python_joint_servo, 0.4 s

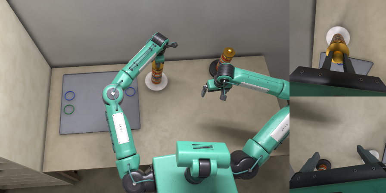R joints 121 52 -95 119 -63 98 -111, 451 -219 1071, 0 0 -100, 0 100 0, 110. L joints 104 10 -95 59 103 -94 138, 717 31 1002, 1 0 -100, -100 3 -1, 29. Torso joints 527. Base. Camera -56 220 2281, 41 -6 -91, -15 -99 0
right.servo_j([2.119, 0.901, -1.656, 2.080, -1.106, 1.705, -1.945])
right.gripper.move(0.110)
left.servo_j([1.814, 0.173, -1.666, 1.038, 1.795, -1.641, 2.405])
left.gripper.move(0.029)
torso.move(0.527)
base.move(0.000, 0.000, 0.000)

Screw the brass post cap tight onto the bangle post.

left.servo_j([1.798, 0.173, -1.633, 1.035, 1.767, -1.658, 1.757])
left.gripper.move(0.023)
